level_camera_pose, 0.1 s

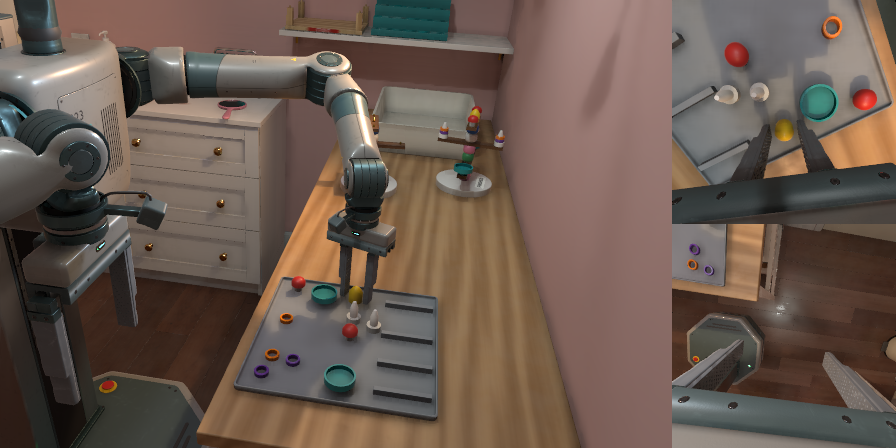R -263 472 531, 0 100 0, -16 0 -99, 128. L 76 673 967, 0 100 0, -88 0 48, 42. Base. Camera 698, 2 47 88, 100 -5 0
R434618383500600500484500401128 L519668492500600500412500548042 B500500500

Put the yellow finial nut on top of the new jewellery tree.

L519669492500600499412500548042
